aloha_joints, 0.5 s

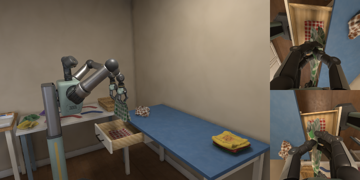R joints 133 26 -118 111 -67 29 -7, 497 -105 1112, 7 2 -100, -100 0 -7, 0, tips 0 -4 141, 23 7 144, 0 14 146, -23 7 145. L joints 129 27 -113 110 -72 27 -7, 495 109 1113, 7 -3 -100, 100 1 7, 1, tips 0 3 142, 23 -1 143, 0 -16 147, -23 -7 145. Torso joints 752. Base. Camera -109 -1583 1559, 44 88 -21, 89 -45 -5
[2.256, 0.463, -1.967, 1.926, -1.252, 0.478, -0.127, 0.01, 0.000, 0.003, 0.142, 0.023, -0.001, 0.143, 0.000, -0.016, 0.147, -0.023, -0.007, 0.145, 2.317, 0.448, -2.057, 1.938, -1.168, 0.503, -0.120, 0.00, 0.000, -0.004, 0.141, 0.023, 0.007, 0.144, 0.000, 0.014, 0.146, -0.023, 0.007, 0.145, 0.752, 0.000, 0.000, 0.000]

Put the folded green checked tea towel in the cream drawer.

[2.257, 0.466, -1.969, 1.928, -1.254, 0.479, -0.133, 0.00, 0.000, -0.013, 0.133, 0.023, 0.002, 0.141, 0.000, 0.000, 0.141, -0.023, 0.003, 0.141, 2.318, 0.448, -2.056, 1.940, -1.171, 0.503, -0.112, 0.00, 0.000, 0.009, 0.133, 0.023, 0.002, 0.142, 0.000, 0.001, 0.141, -0.023, 0.001, 0.142, 0.752, 0.000, -0.001, 0.000]
